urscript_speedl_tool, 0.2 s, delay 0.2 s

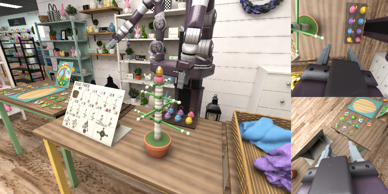R -284 43 1152, -71 67 -24, -32 -1 95, 56. L 187 205 701, -6 98 17, 57 -10 81, 56. Base. Camera 1269, 0 36 93, 100 1 0

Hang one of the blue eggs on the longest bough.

speedl(in_tool([0.000, 0.000, 0.000, 0.00, 0.00, 0.00]), a=5) # right
rq_move(102) # right
speedl(in_tool([-0.006, 0.035, 0.081, -0.08, -0.32, 0.59]), a=5) # left
rq_move(103) # left
set_base([0.000, 0.000, 0.00])
